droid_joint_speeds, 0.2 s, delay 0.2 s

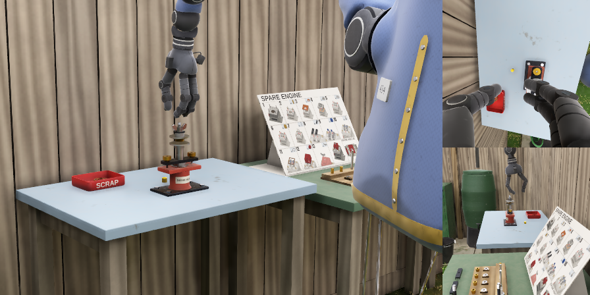R joints 11 133 -47 109 -44 20 -16, 393 -889 1034, 8 -15 -98, -43 89 -17, 43, tips 0 -41 176, 15 24 178, -15 26 178. Torso joints 648. Base. Camera 773 1176 1322, -24 -95 -19, -97 24 1

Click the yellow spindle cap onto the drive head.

[-0.39, -0.36, 0.22, -0.52, -0.17, 0.28, -0.28, 0.84, 0.000, 0.038, 0.001, 0.000, -0.002, 0.000, 0.000, -0.003, -0.001, 0.001, 0.000, 0.000, 0.00]
